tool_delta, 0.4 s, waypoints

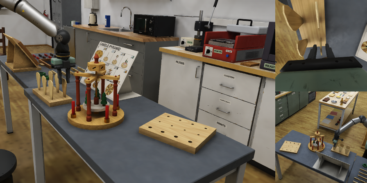R -360 382 1281, 0 100 0, 78 0 63, 30. Base. Camera 494, 2 31 95, 100 -5 0

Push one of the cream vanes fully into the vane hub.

R500500512500500500500 B500500500
